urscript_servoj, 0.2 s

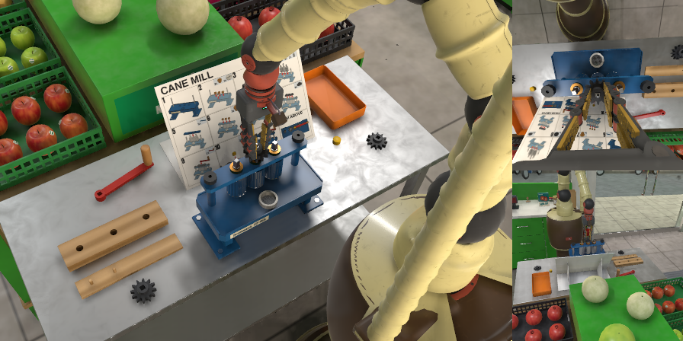R joints -14 4 36 106 0 35 16, 481 113 258, 0 0 -100, 3 100 0, 26. Torso joints 312. Base. Camera -171 591 1233, 48 -36 -80, -56 -83 3
servoj([-0.2446, 0.0667, 0.6210, 1.8445, 0.0001, 0.6039, 0.2795])
rq_move(204)
set_torso([0.312])
set_base([0.000, 0.000, 0.0000])

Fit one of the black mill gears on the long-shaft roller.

servoj([-0.2449, 0.0729, 0.6256, 1.8428, 0.0011, 0.5955, 0.2786])
rq_move(254)
set_base([0.000, 0.000, -0.0003])
